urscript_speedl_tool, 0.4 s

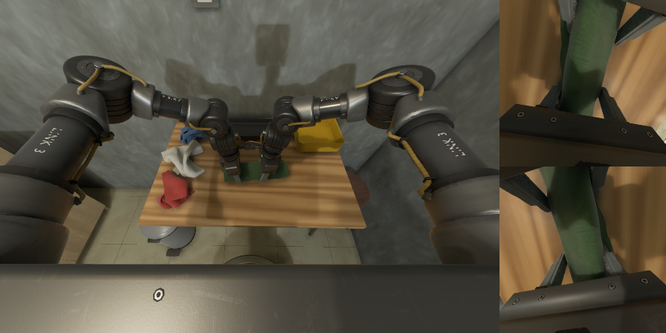R 50 584 381, -18 98 -1, -7 0 100, 62. L -45 584 374, 17 98 1, 7 0 -100, 62. Base. Head 0 55. Camera 603, 0 82 57, 100 0 0

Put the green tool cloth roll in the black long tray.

speedl(in_tool([-0.002, -0.002, -0.001, 0.00, 0.00, -0.01]), a=5) # right
rq_move(121) # right
speedl(in_tool([0.000, 0.000, 0.002, 0.00, 0.00, 0.00]), a=5) # left
rq_move(119) # left
set_base([0.000, 0.000, 0.000])
set_head([0.00, 0.00])
